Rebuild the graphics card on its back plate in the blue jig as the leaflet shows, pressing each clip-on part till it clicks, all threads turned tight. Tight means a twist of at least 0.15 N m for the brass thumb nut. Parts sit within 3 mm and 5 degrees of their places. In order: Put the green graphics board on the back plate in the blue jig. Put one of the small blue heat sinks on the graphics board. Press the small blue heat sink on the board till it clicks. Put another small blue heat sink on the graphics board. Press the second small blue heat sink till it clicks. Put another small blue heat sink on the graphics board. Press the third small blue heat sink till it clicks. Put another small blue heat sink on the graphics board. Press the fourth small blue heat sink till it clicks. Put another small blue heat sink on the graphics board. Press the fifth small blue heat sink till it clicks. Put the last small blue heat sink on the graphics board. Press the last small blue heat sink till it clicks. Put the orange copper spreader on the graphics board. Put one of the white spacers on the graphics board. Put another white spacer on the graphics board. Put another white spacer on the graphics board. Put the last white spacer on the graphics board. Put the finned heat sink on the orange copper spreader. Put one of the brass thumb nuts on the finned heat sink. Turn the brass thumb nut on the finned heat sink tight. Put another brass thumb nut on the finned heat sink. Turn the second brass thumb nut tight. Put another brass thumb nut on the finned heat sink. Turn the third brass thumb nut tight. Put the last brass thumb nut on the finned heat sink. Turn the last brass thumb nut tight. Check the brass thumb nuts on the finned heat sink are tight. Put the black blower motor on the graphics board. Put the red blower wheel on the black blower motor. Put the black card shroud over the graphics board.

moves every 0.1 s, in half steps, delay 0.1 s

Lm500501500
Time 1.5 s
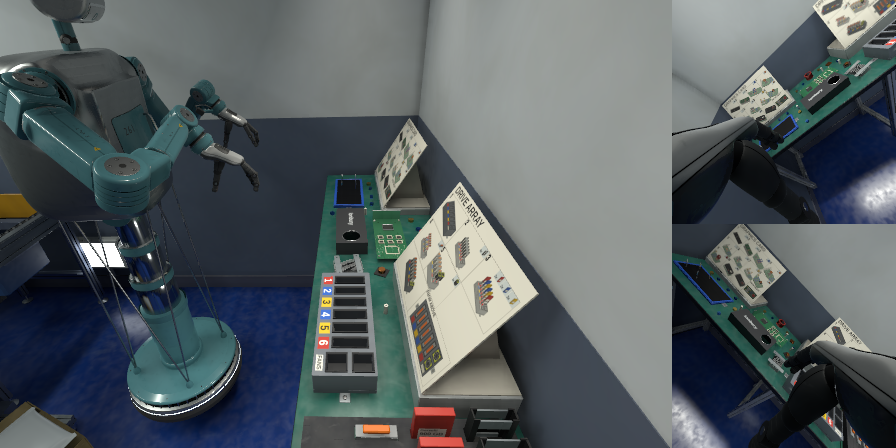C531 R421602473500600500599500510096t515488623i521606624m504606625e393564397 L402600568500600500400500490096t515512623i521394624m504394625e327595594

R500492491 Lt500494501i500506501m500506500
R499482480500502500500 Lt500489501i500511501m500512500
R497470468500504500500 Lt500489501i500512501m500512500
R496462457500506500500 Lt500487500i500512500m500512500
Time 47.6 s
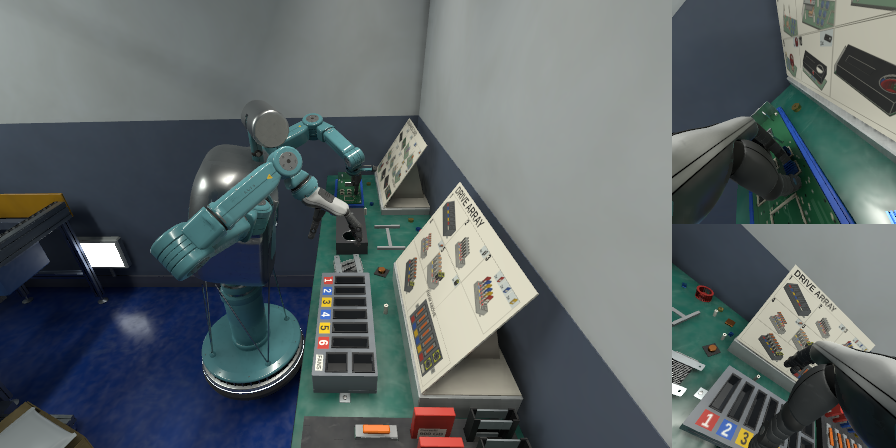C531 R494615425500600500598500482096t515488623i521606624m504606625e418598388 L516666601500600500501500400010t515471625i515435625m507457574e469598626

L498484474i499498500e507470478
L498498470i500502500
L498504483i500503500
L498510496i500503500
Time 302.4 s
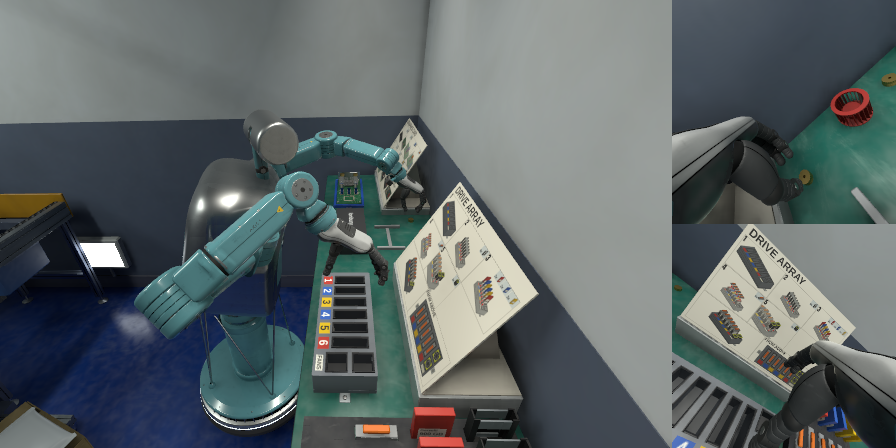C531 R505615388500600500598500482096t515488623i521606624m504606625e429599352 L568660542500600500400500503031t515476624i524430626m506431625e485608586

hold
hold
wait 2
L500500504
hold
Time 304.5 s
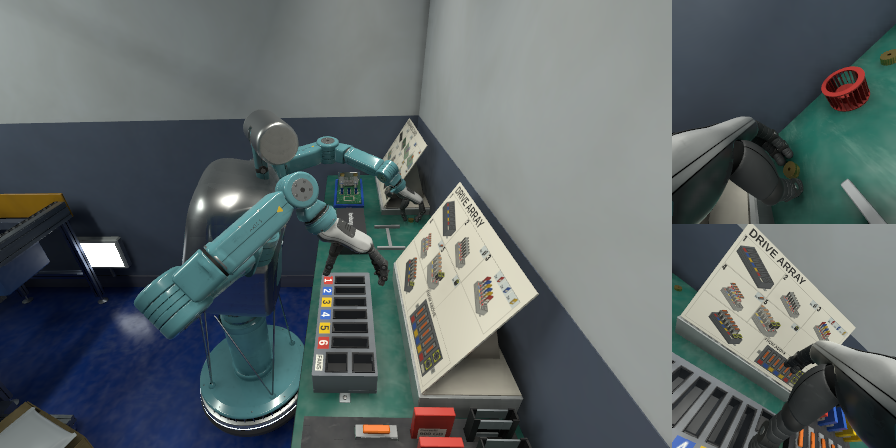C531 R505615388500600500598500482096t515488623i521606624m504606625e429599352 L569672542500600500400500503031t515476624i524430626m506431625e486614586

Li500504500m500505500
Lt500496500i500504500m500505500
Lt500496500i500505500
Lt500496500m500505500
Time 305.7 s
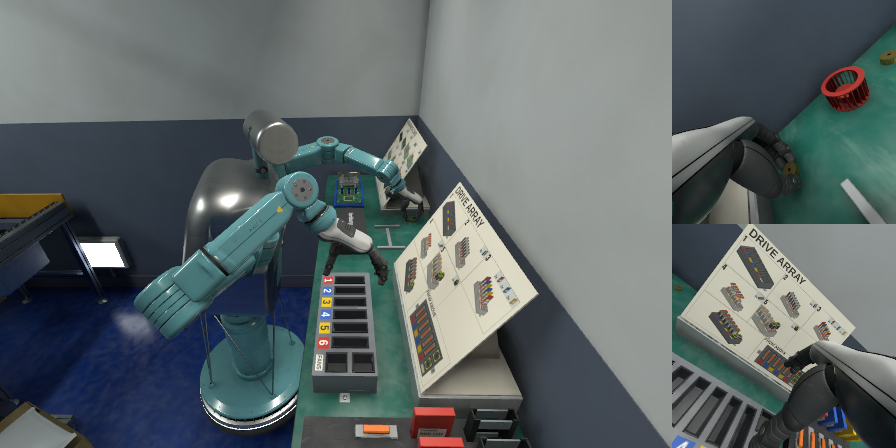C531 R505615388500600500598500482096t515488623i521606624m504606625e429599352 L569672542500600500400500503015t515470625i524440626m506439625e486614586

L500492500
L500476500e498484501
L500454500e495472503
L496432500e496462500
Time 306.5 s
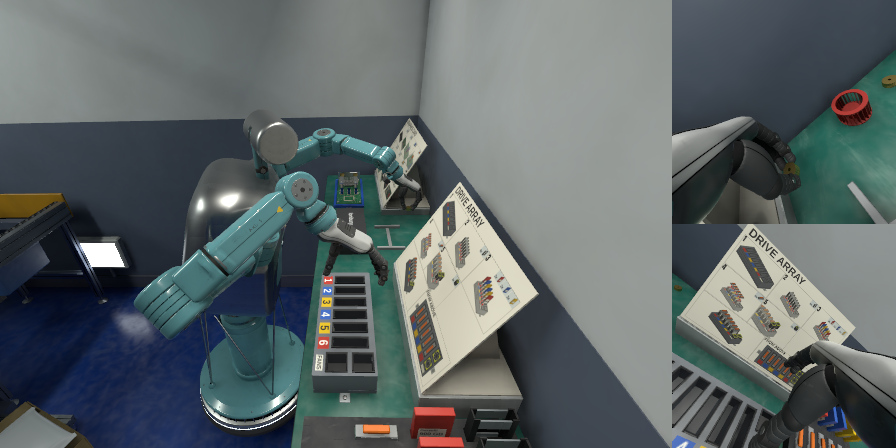C531 R505615388500600500598500482096t515488623i521606624m504606625e428599352 L564657542500600500400500497015t515470625i524440626m506439625e483605588

L393498510501462502500e460482536
L390500523501458502500e459484535
L399500541501456502500t502493498e456486536
L414502565501454502500
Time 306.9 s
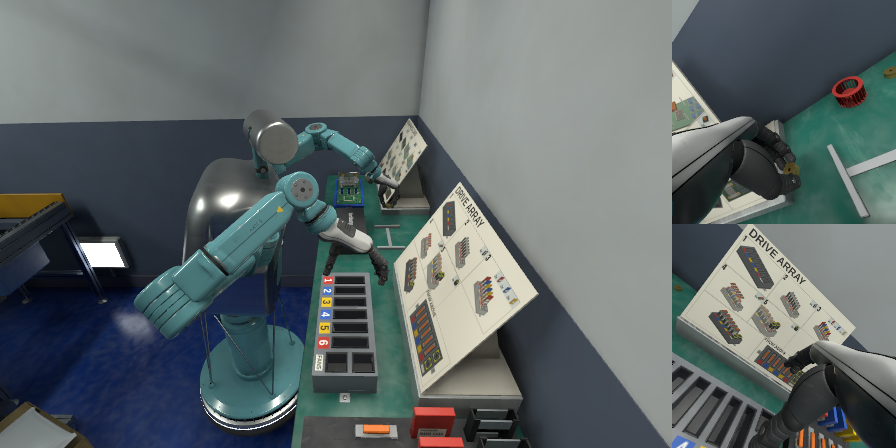C531 R505615388500600500598500482096t515488623i521606624m504606625e428599352 L543656544501600500404501471015t515470625i524440626m506439625e474602596

L434502586499454503500
L453500601499456503500
L467500607501460502500
L476500609501462502500e442510532
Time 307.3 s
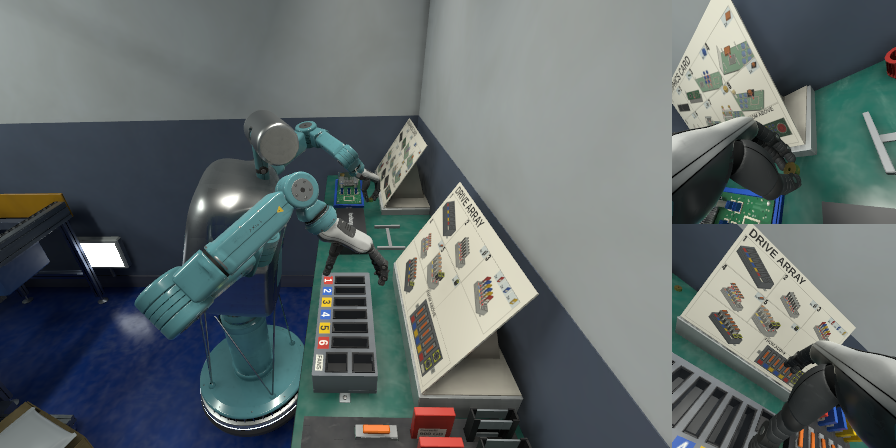C531 R505615388500600500598500482096t515488623i521606624m504606625e429599352 L528656561501600499418500442015t516469624i524440626m506439625e463603605

L478502610501462502500e441508530
L476500611501462502500e447510523
L478500610501462502500
L478500610500462500500
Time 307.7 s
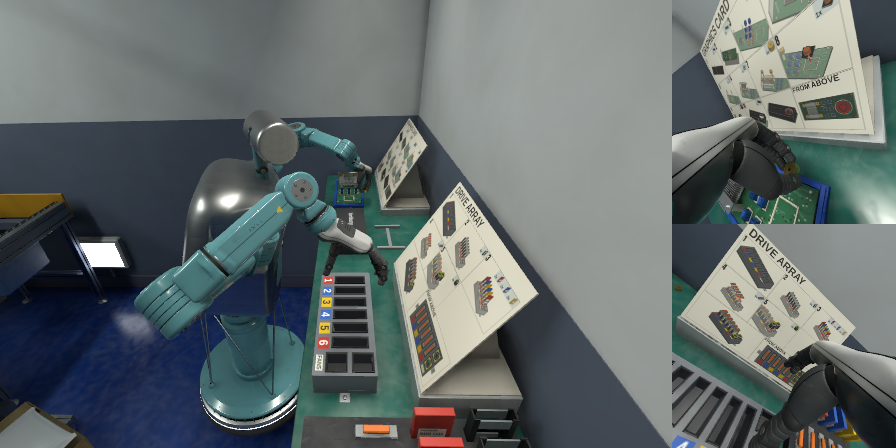C531 R505615388500600500598500482096t515488623i521606624m504606625e428598352 L523656587500600500440500420015t516469624i524440626m506439625e448606613

L477502609502462499500
L479500603502464499500
L482500588501470502500
L487500565500478500500
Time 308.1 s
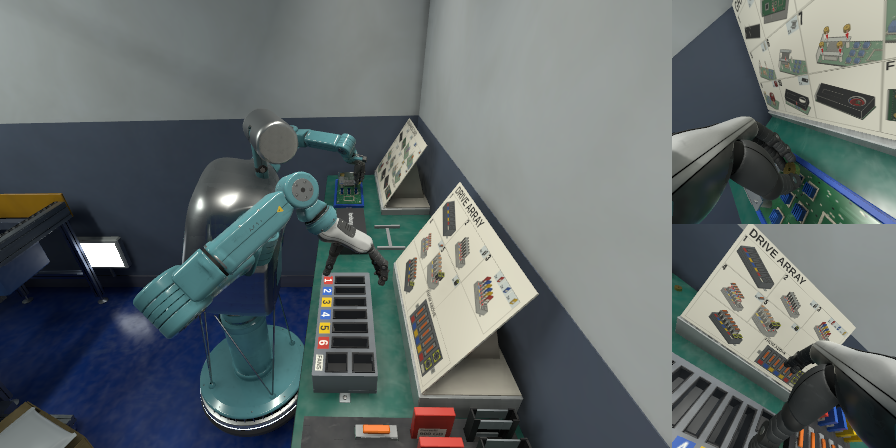C531 R505615388500600500598500482096t515488623i521606624m504606625e428598352 L519656606500600500461500408015t516469624i524440626m506439625e442609615

L493500539502486499500
L497500515
L499500503
hold
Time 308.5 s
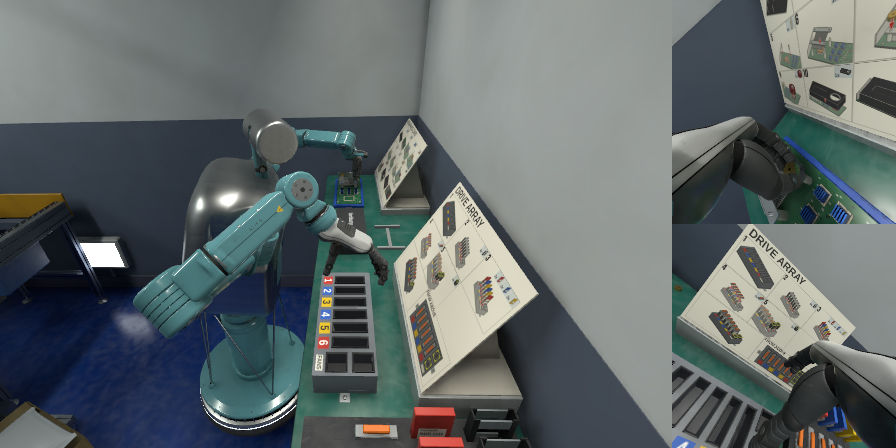C531 R505615388500600500598500482096t515488623i521606624m504606625e428598352 L517656616500600500471500404015t516469624i524440626m506439625e440610615

hold
L500506500
L500512500
L500516500
L500514500
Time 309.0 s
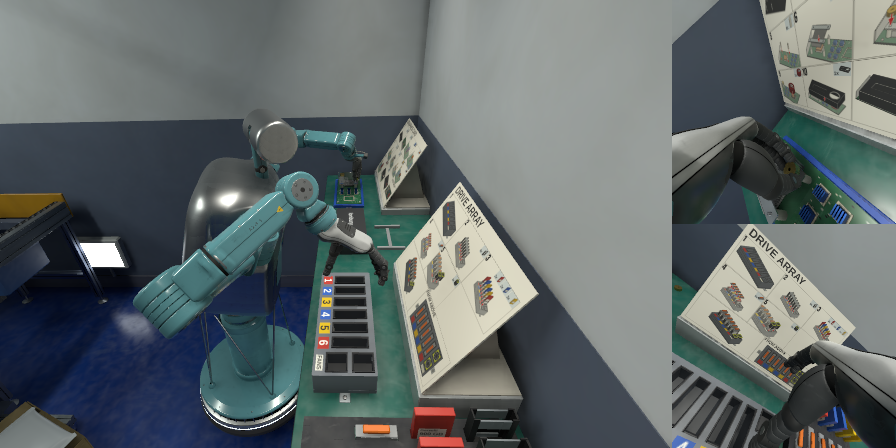C531 R505615388500600500598500482096t515488623i521606624m504606625e428598352 L517658616500600500471500404015t516469624i524440626m506439625e440610615

hold
hold
hold
L499502498500544500500t500489497i499506498m500505498
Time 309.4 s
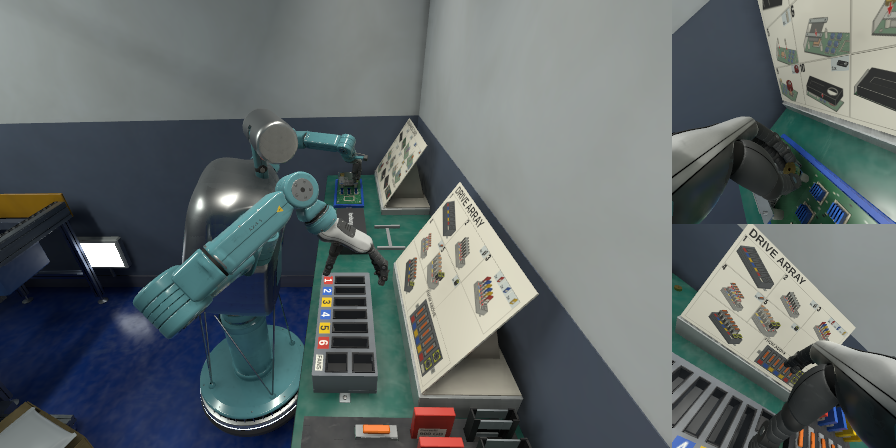C531 R505615388500600500598500482096t515488623i521606624m504606625e428598352 L517659616500600500471500404015t516470624i524440626m506439625e440611616

L499504498498590501500t500487496i499507497m499507497
L499502498500612500500t501486496
L499502498500614500500
L499502498500610500500i499508498
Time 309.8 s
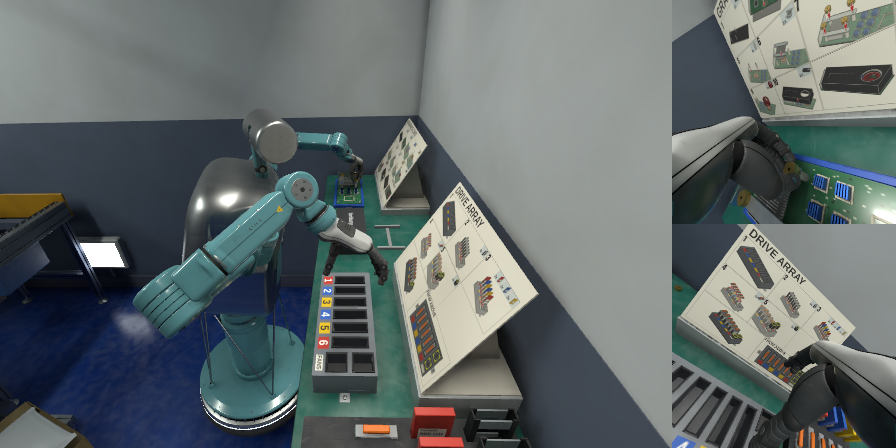C531 R505615388500600500598500482096t515488623i521606624m504606625e428598352 L517659616499600500422500438014t516469624i524440625m506440625e424615617

L497500499499604498500
L497500499499598498500
L500500500500596500500
L500502500498598501500
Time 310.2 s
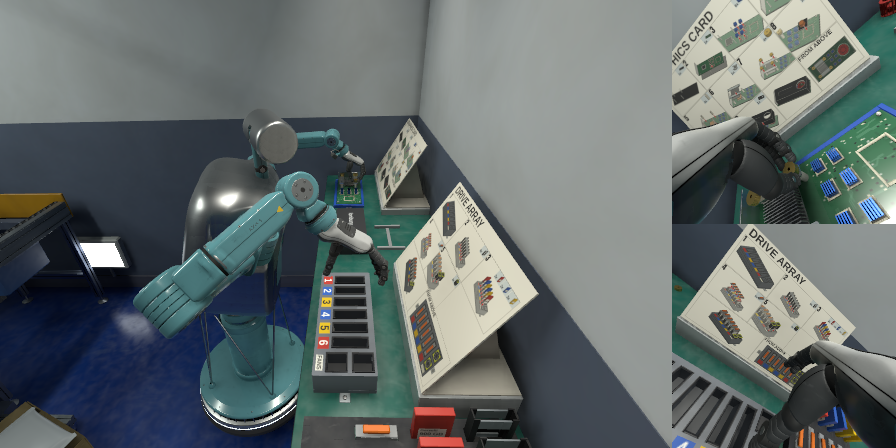C531 R505615388500600500598500482096t515488623i521606624m504606625e428598352 L516659616500600501400500507013t516468624i525440626m505440625e422616617

L500502500498600501500e556484500
L500500500500604500500
L498500501500608500500e596478489
L500500500500602500500t499488496
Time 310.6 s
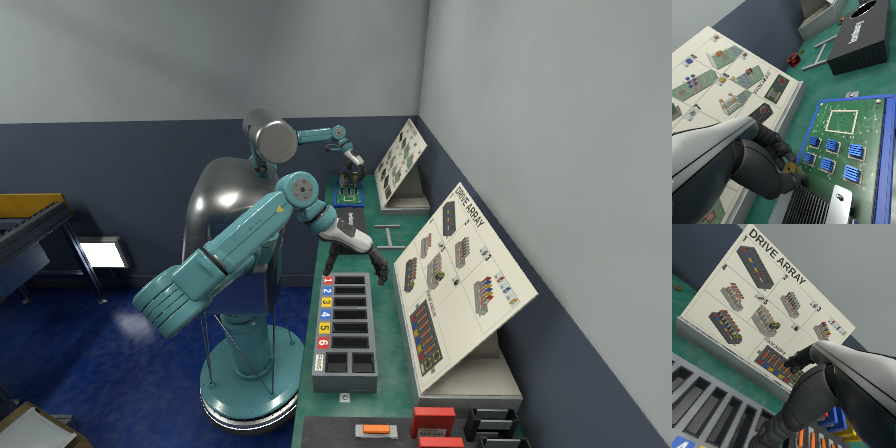C531 R505615388500600500598500482096t515488623i521606624m504606625e428598352 L516659616500600500423500564013t516468624i525441626m505440625e431614617

L500500500500564500500
L500500500500524500500
hold
hold
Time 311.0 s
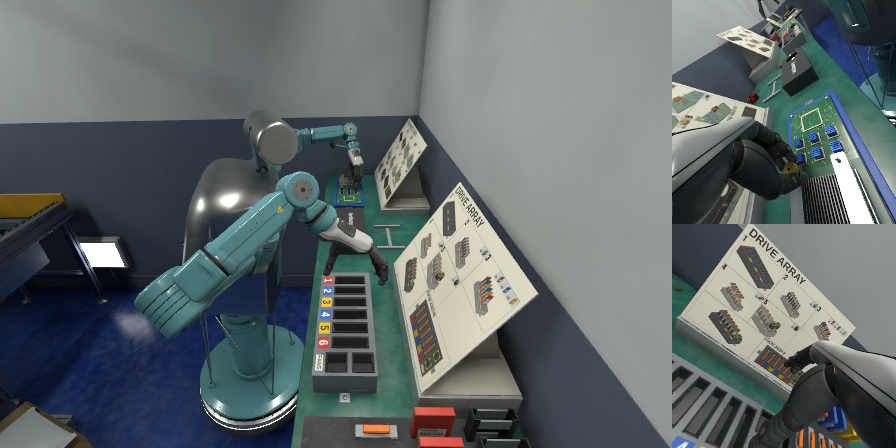C531 R505615388500600500598500482096t515488623i521606624m504606625e428599352 L516659616500600499462501592013t516468624i525441626m505440625e445612614

Lt500488497
L500498500t500494499i499503499m500503499
L500498500502490499500t500500499i500499500m500499500
L500498500502448499500t500501500
L500498500500404500500t500501500i500498500m500498500
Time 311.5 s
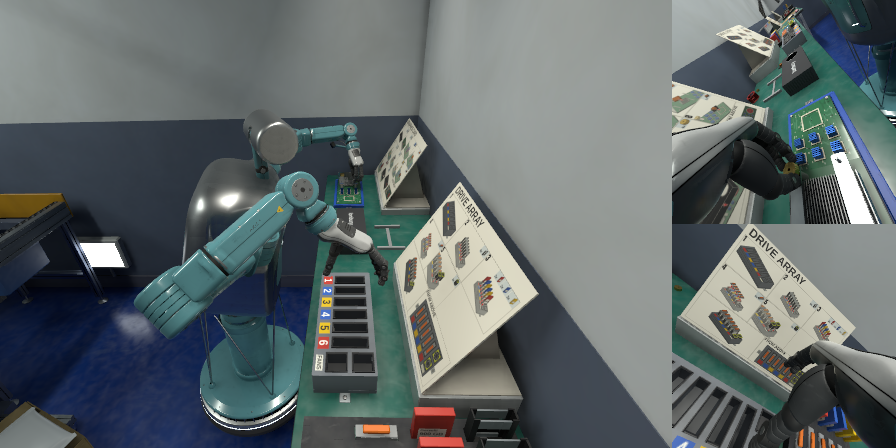C531 R505615388500600500598500482096t515488623i521606624m504606625e428599352 L516659616500600501456499590016t516470624i525440626m505439625e441612615

L498496501500388500500t500502500i500498500m500498500
L500498500499392498500t500503500i500497500m500497500
L501498497499398498500t500502500i500497500
L501498497499402498500
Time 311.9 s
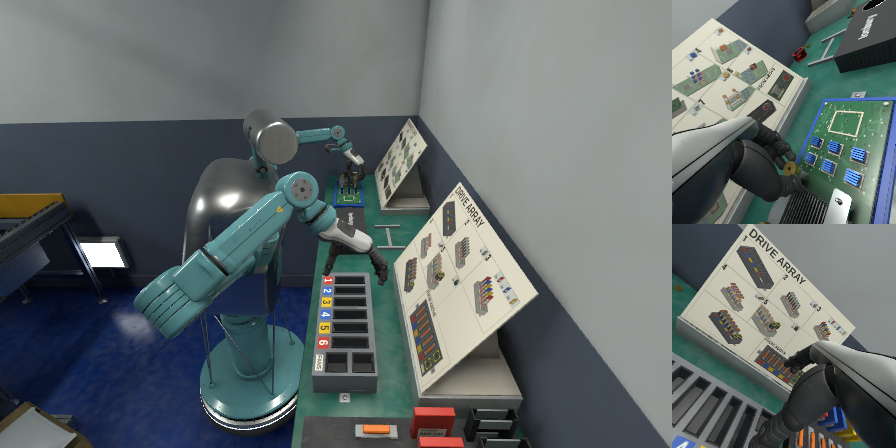C531 R505615388500600500598500482096t515488623i521606624m504606625e428599352 L516659616499600501409499542020t515472624i525437626m505437625e426615617

L502498499499402498500i499497500m500498500
L500500500499400498500m501499500
L502500499500398500500m501499500
L503500501500392500500e550480501
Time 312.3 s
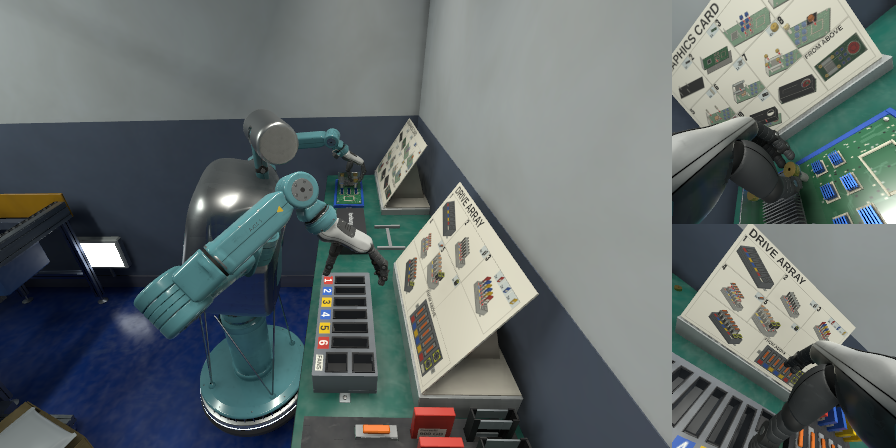C531 R505615388500600500598500482096t515488623i521606624m504606625e429599352 L516659616499600500404499473024t515473624i525434626m506434625e421617617

L503500501500382500500
Re501498502 L501498502502376499500e596462489
L501502502503376501500
L502500504501376502500
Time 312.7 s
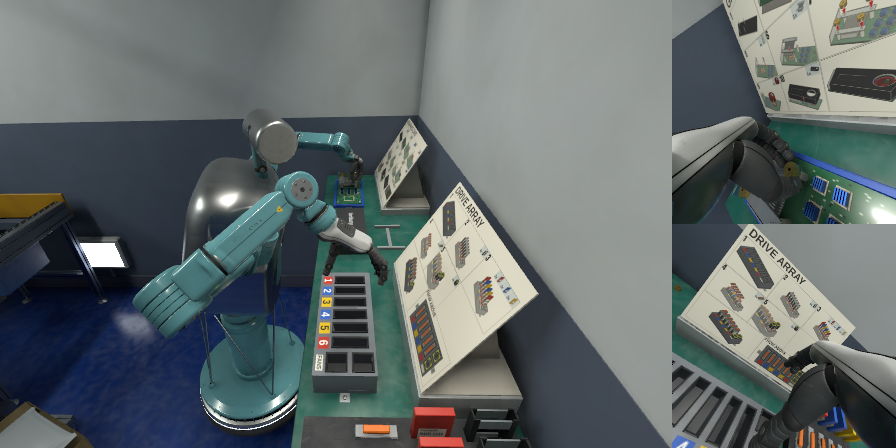C531 R505615388500600500598500482096t515488623i521606624m504606625e428598352 L517659615500600499454499411024t515473624i524434626m506434625e435612616

L500502500499374503500e607472463
L499502498501404502500
L499498498502454504500
hold
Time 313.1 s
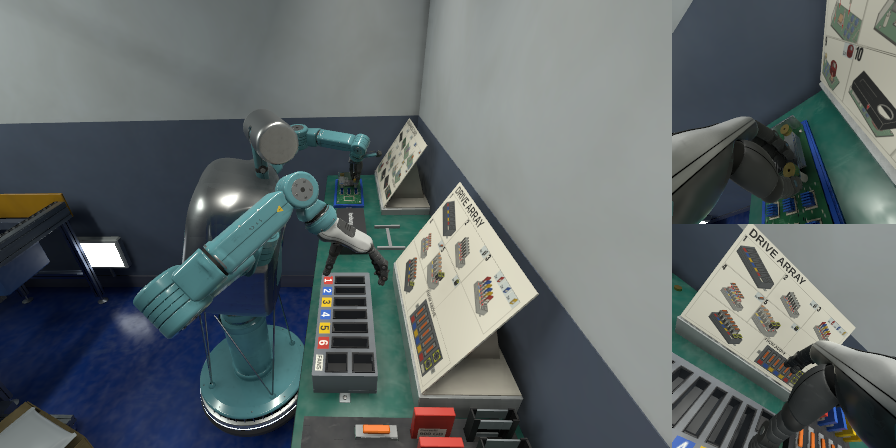C531 R505615388500600500598500482096t515488623i521606624m504606625e428598352 L517659616501600500536500407024t515473624i524434626m506434625e456606610

L500500500
L502502499500500500500
hold
hold
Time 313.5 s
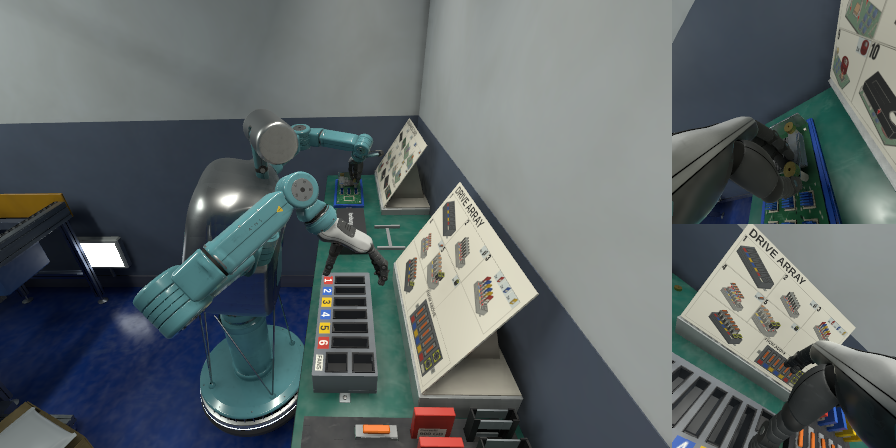C531 R505615388500600500598500482096t515488623i521606624m504606625e428598352 L517659616500600500538500407024t515473624i524434626m506434625e456606609

Lt500497500i500505500m500504500
L498502501t500495500i500507500m500505500
L498504501500508500500t500495500m500505500
L500502500500522500500t500496500i499506500m500506500
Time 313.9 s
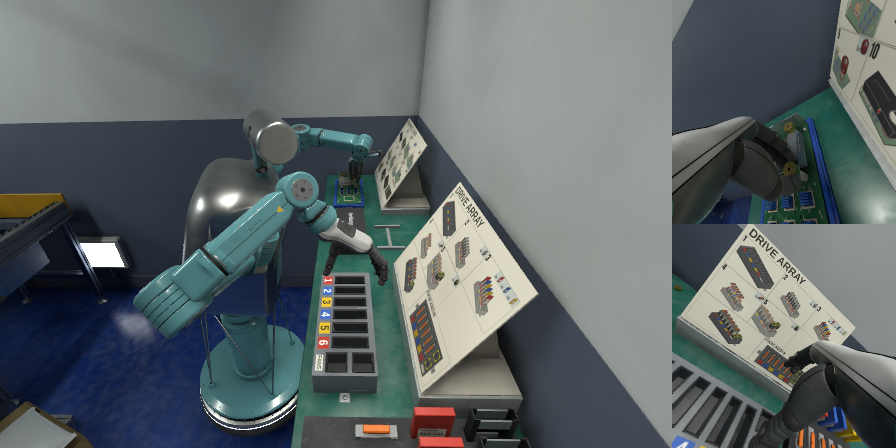C531 R505615388500600500598500482096t515488623i521606624m504606625e428598352 L517659616500600500538500407018t515470624i524438626m506437626e456606610

L500500500500560500500t500498499i499503499m500501499
L500502500500598500500t500493498i499505498m500503498e419508531
L499502498500618500500t501487496i499506497m500505497
L499500498498620501500
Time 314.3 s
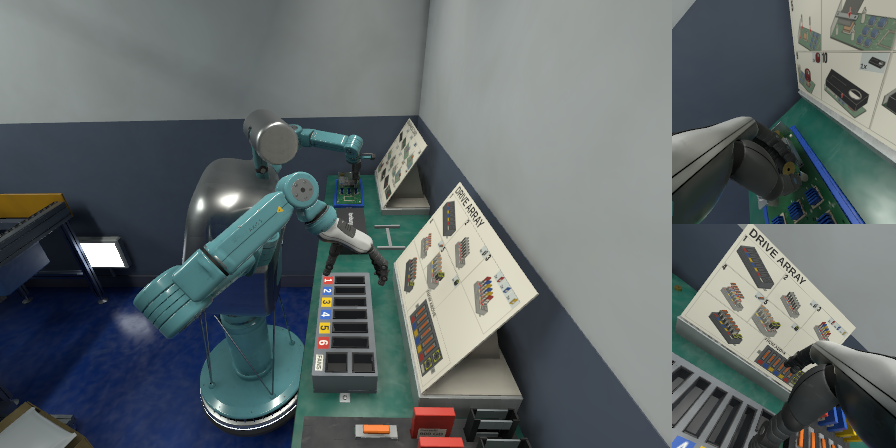C531 R505615388500600500598500482096t515488623i521606624m504606625e428598352 L517660616500600500488500401016t516470624i524440626m506439625e447607613

L499500498497622499500t500487496i499507498m500506498
L499500498499622498500
L499500498499614498500i498507498
L500500500499606498500
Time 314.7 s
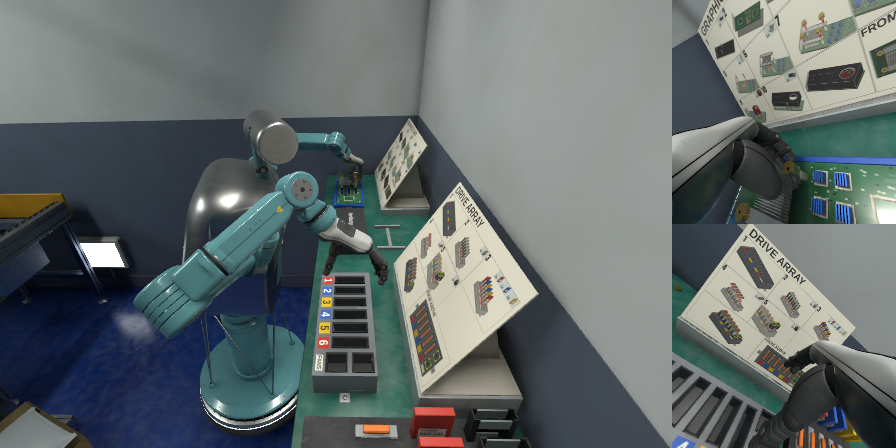C531 R505615388500600500598500482096t515488623i521606624m504606625e428599352 L516660615499600501416499445014t516468624i525440626m506438625e426614617

L498500501497602499500
L498500501499598498500
L500500500500598500500
L500500500500600500500
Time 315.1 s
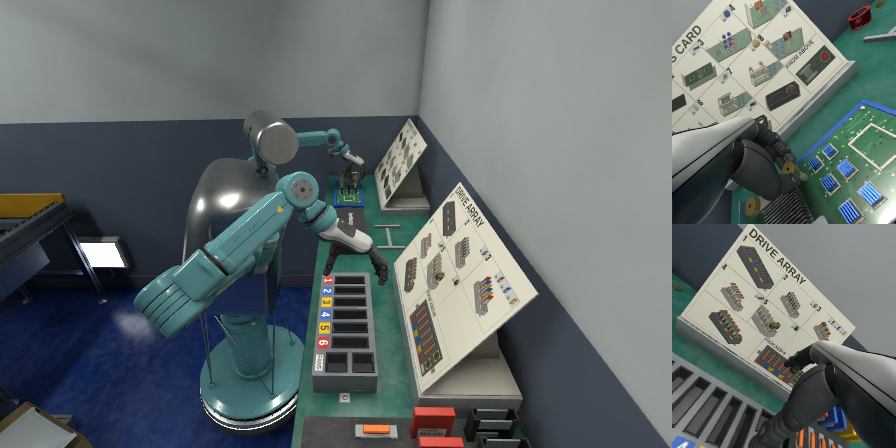C531 R505615388500600500598500482096t515488623i521606624m504606625e428599352 L516660616500600500401500514014t515468624i524440626m506438625e421617617

L501500502500602500500e564476498
L501500502500608500500
L501498502500614500500
L502500499499586498500e587484482
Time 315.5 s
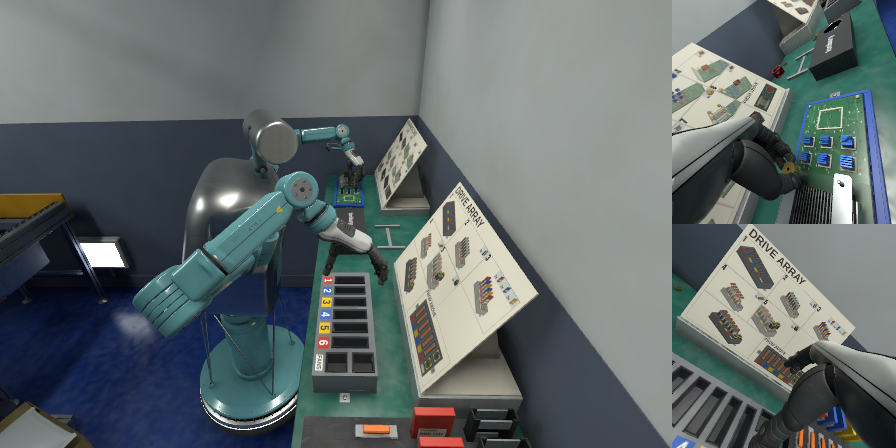C531 R505615388500600500598500482096t515488623i521606624m504606625e428598352 L516660616500600500446500584014t516468624i524440626m507438625e440612616

L501498497499542498500
L499498498
hold
hold
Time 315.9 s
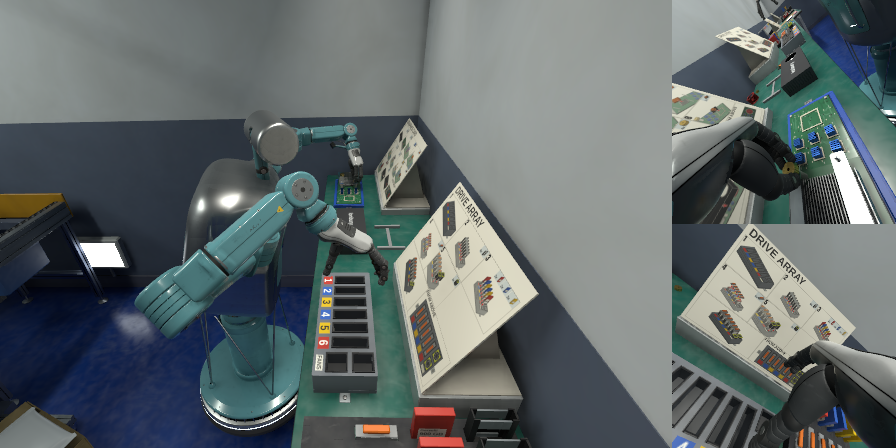C531 R505615388500600500598500482096t515488623i521606624m504606625e429599352 L516660616501600500462501593014t516469624i524440626m507439625e445611614

hold
L500498500501498502500t500489497i499506498
L500496500501488502500t500495499i500503499m500503499
L500496500500448500500t500501500i500499500m500499500
L500496500502406499500t500501500
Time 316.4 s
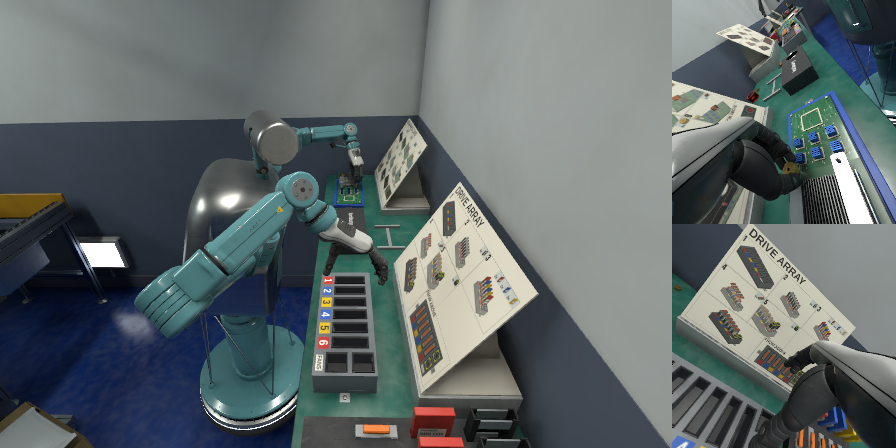C531 R505615388500600500598500482096t515488623i521606624m504606625e428599352 L516660616500600500459500591015t516469624i524440626m507439625e445611614

L497496499502390499500t500501500i499498500m500498500
L500496500499394498500t501502500i500498500m500498500
L500498500499400498500t500503500i500497500m500498500
L500500500499404498500t500502500i500497500
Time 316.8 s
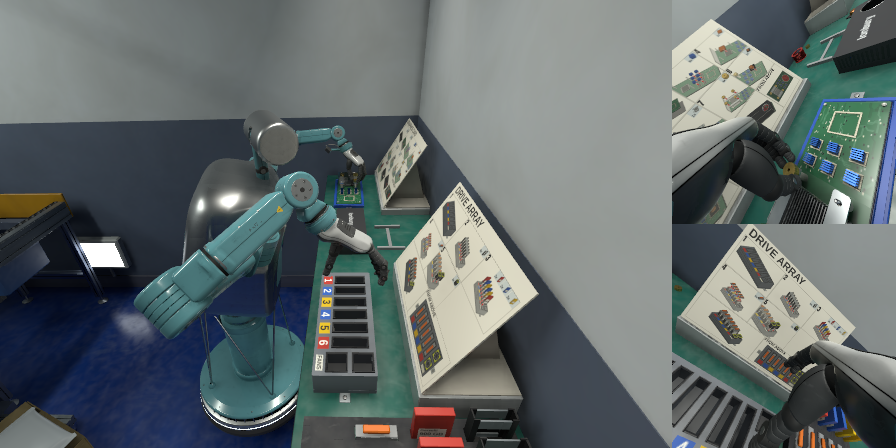C531 R505615388500600500598500482096t515488623i521606624m504606625e428599352 L516659616499600501406499535020t516471624i524437626m507436626e424616617

L502500499499404498500i500496500m500498500
L502500499499400498500
L502500499500398500500
L503500501500392500500e546476501
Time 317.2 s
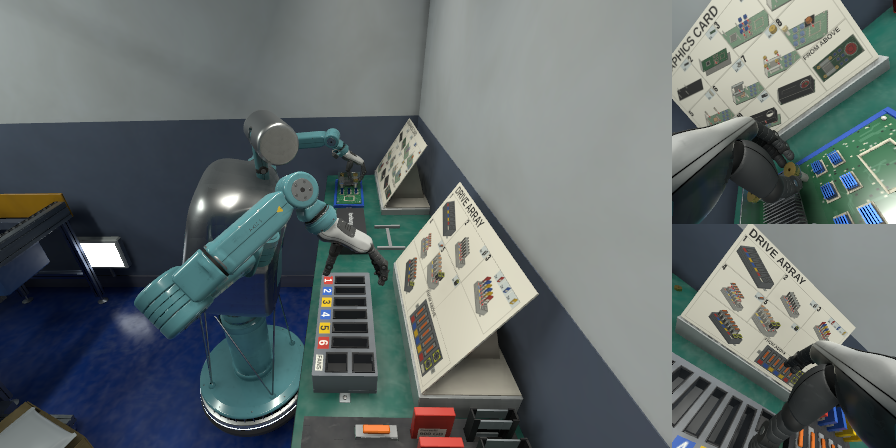C531 R505615388500600500598500482096t515488623i521606624m504606625e429599352 L516659615499600500403499475024t516473624i524434626m507434626e421617617

L501500502500384500500
L501500502502378499500e594458490
L501500502503374501500
L501498502501374502500e615462470
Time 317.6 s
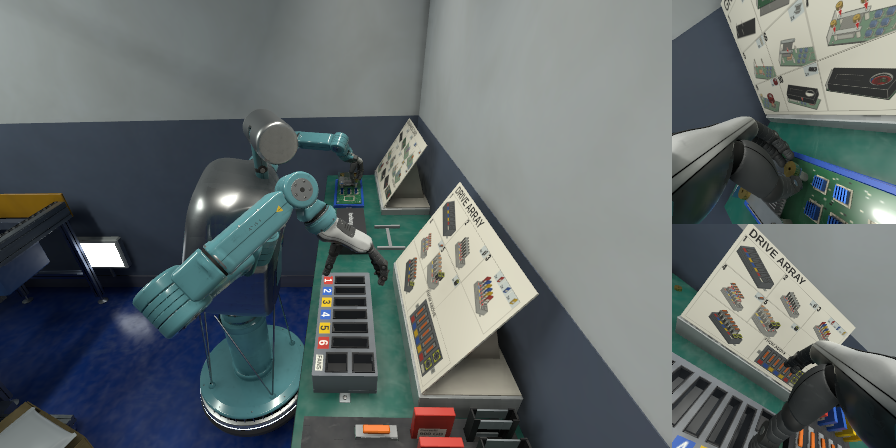C531 R504615388500600500598500482096t515488623i521606624m504606625e428598352 L516659615500600499451499413025t516473624i524433626m507434626e434611616

L500502500499374503500
L500502500501402502500
L499502498501450502500
hold
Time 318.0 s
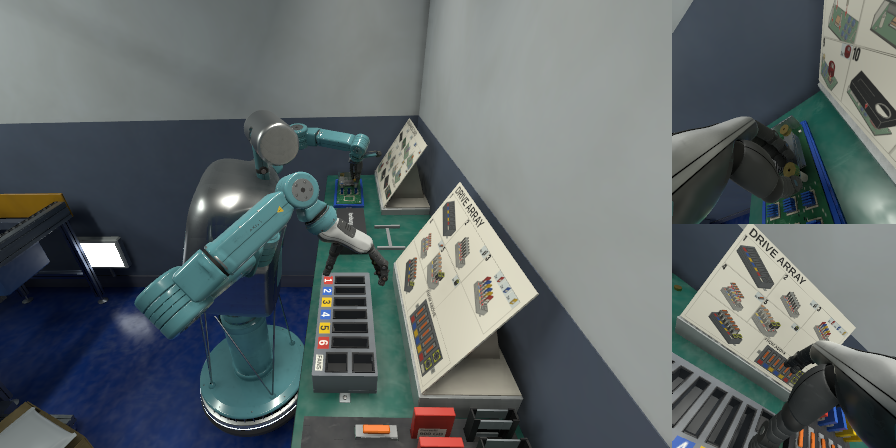C531 R505615388500600500598500482096t515488623i521606624m504606625e429599352 L517659616501600500532499405025t516473624i524433626m507434626e454606610

L500500500499498503500
hold
hold
Lt499497500i500504499m500504499
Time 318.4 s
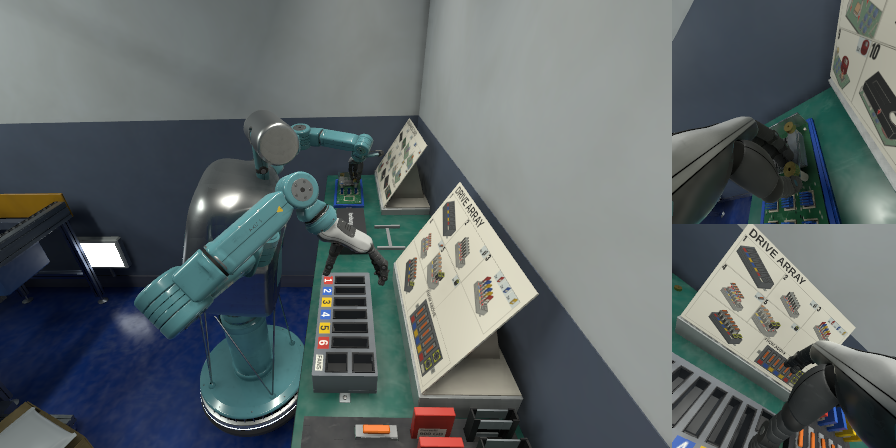C531 R505615388500600500598500482096t515488623i521606624m504606625e428599352 L517659616500600500538500408025t516473624i524433626m507434626e456606609

L500502500t499495500i500506499m500506499
L500504500500508500500i500506500
L500502500500522500500t500496500i500504500m500505500
L500500500499560498500t500499500i500499500m500501500e449496519
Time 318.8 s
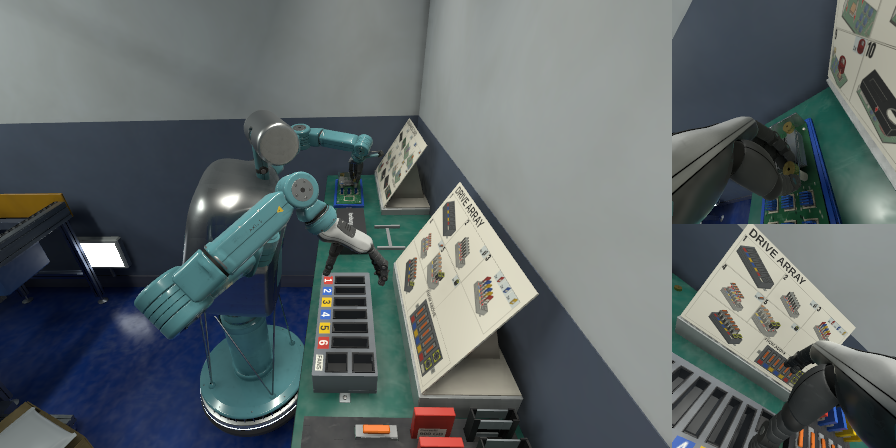C531 R505615388500600500598500482096t515488623i521606624m504606625e428599352 L517659616499600500534500406017t515470625i524438625m507438625e456606610

L500502500499598498500t501494498i499501499m500502499
L497502499500618500500t501490497i499503499m499504498
L499502498500620500500t501487496i499506498m499506497
L500500500500622500500
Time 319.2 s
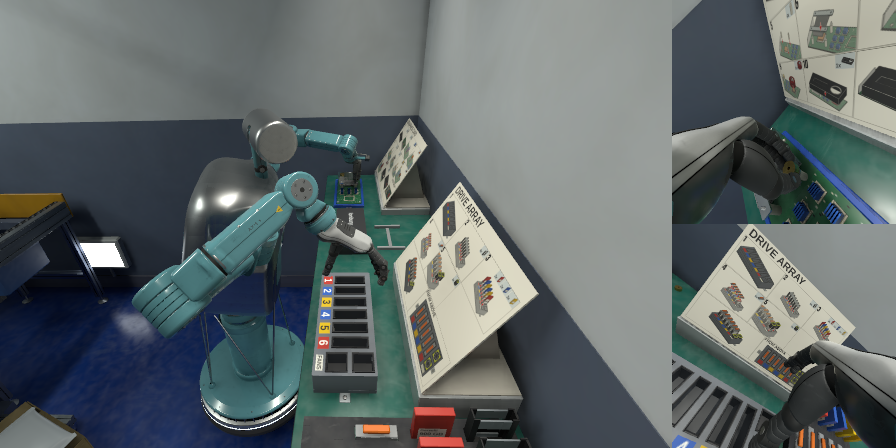C531 R505615388500600500598500482096t515488623i521606624m504606625e428598352 L517660616499600500467500406015t516468624i524438625m506438625e442608615

L498500501499622498500t499488497m500506498
L498500501499614498500
L500500500499606498500
L500500500499600498500
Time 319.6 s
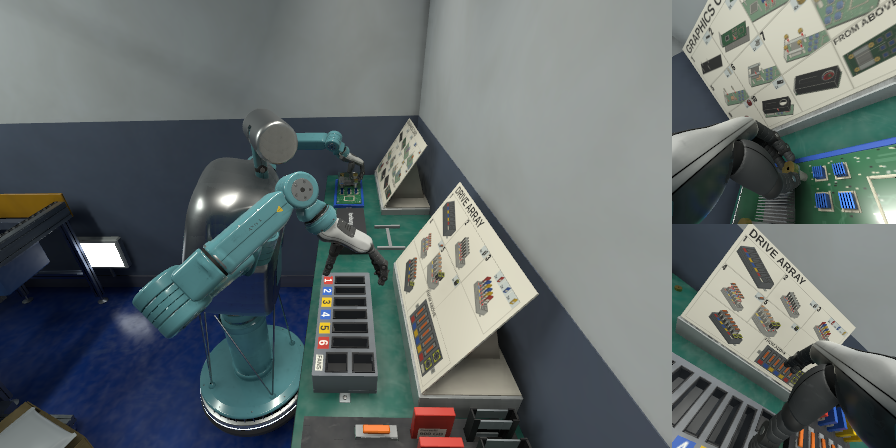C531 R505615388500600500598500482096t515488623i521606624m504606625e428598352 L516660616499600500404499471014t515467624i524439625m506438625e421616617

L500500500499598498500
L500500500500598500500
L500500500500600500500
Re501500502 L500500500500602500500e566478497
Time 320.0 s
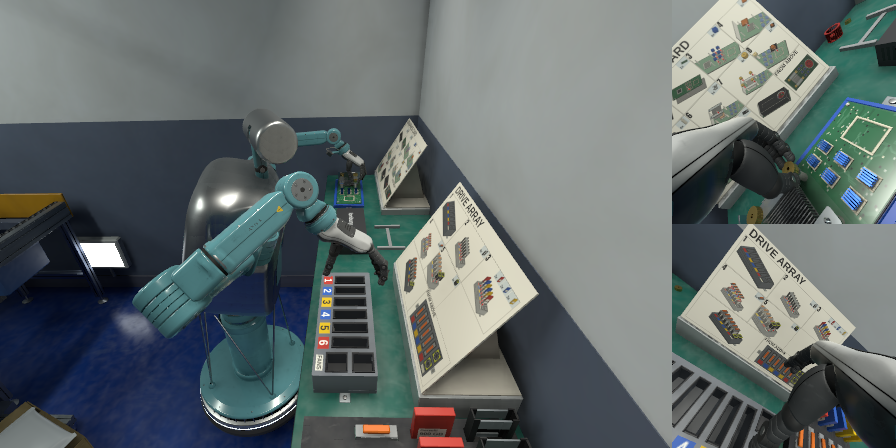C531 R505615388500600500598500482096t515488623i521606624m504606625e428598352 L516660616500600500405499531014t515468624i524439625m506438625e423616617

L500500500500610500500
L500498500500616500500
L501498497500586500500
L501498497500540500500
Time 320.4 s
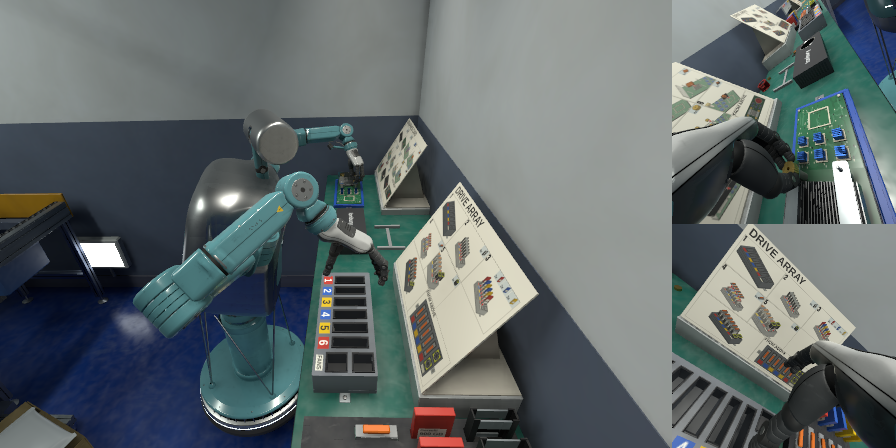C531 R505615388500600500598500482096t515488623i521606624m504606625e428598352 L516660616500600500453500588014t515468624i524439625m506439625e440612616

hold
hold
hold
Lt499492497i499503499m500504498
L499496498500490500500t500498500i500501500m500501500
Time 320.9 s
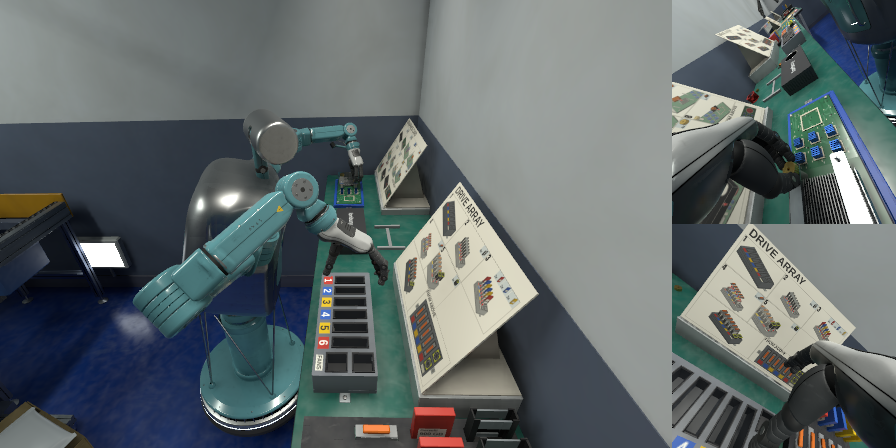C531 R505615388500600500598500482096t515488623i521606624m504606625e428598352 L516660616500600500461500592015t515468624i524439625m506439625e445611614

L499496498501448502500t500501500i500499500m500499500
L500496500501406502500t500501500i500498500m500498500
L500496500500390500500t501501500i500497500m500498500
L500498500499394498500t501502500i500497500m500498500
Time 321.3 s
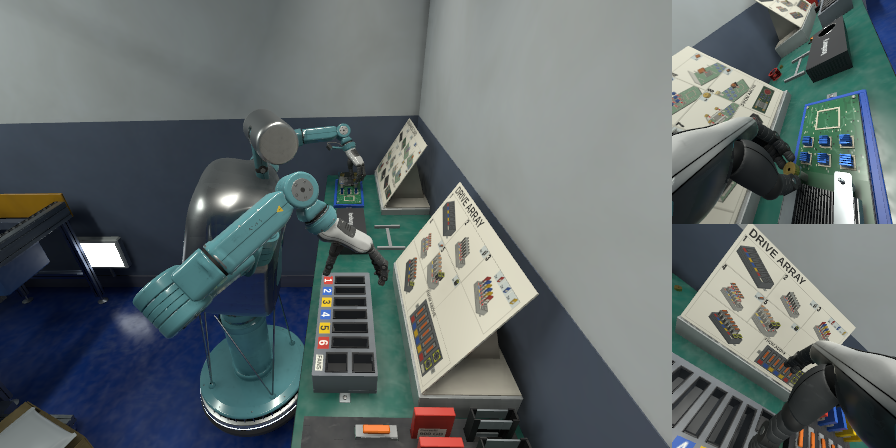C531 R505615388500600500598500482096t515488623i521606624m504606625e428598352 L516659616499600501426499567019t515470625i524437625m506437626e435612616

L499500498501400497500i500497500m500497500
L499498498501404497500t500503500i500499500
L502498499499404498500t500502500
L502500499499400498500t500501500i500500501
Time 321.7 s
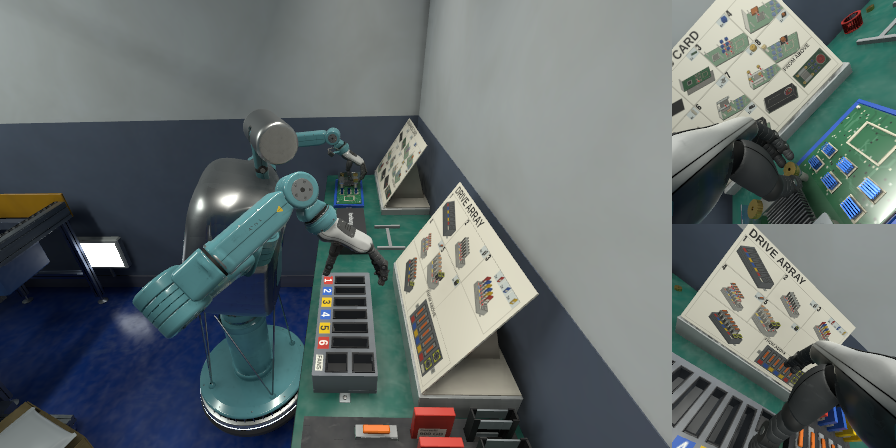C531 R505615388500600500598500482096t515488623i521606624m504606625e428598352 L516659616499600501400499502024t515472625i524435625m506434626e422616617

L502502499500398500500
Re501500502 L503500501500392500500e545476499
L501500502500384500500i500499500
L502496504502376499500
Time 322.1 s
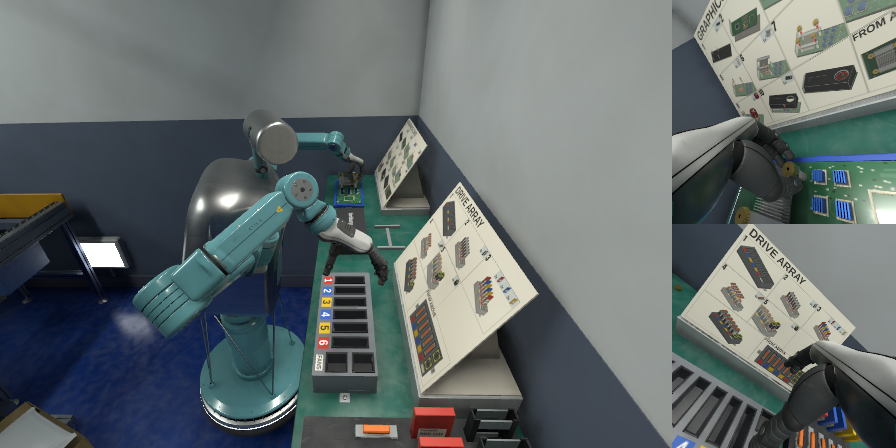C531 R505615388500600500598500482096t515488623i521606624m504606625e428598352 L517659615499600499426499433024t515473625i524434626m506433626e425615617

L501500502501374502500e611456479
L501500502501374502500
L498502501501374502500
L499502498501402502500e582482467
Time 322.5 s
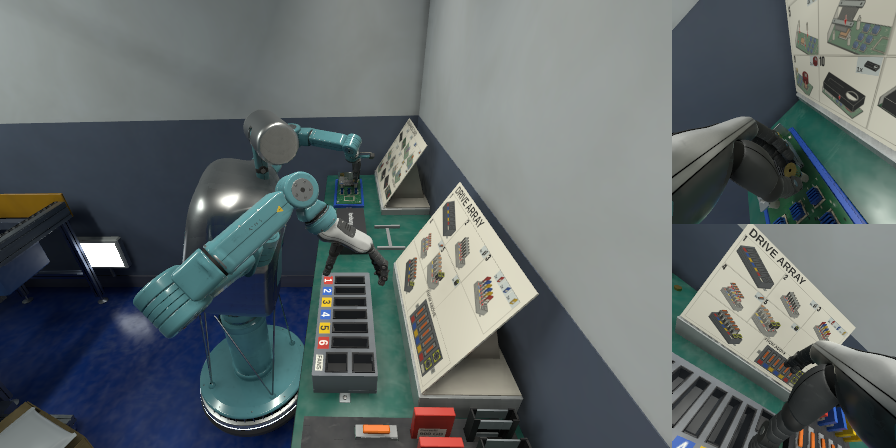C531 R505615388500600500598500482096t515488623i521606624m504606625e428598352 L517659616501600499517499401025t515473625i524434626m506433626e451606612

L499502498502450504500
hold
hold
hold
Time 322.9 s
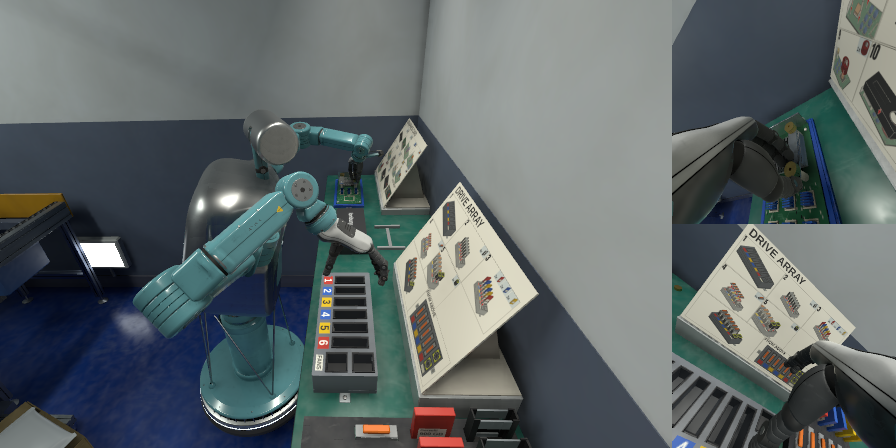C531 R505615388500600500598500482096t515488623i521606624m504606625e428598352 L517659616500600500538500407025t515473625i524434626m506433626e456604609

L500502500t500496500i500504500m500503500
L500504500t500494500i500506500m500506500
L500504500500508500500t500494500i500506500
L500500500500522500500t500497500i500506500m500506500
L500500500499560498500t500496499i499502499m500501499
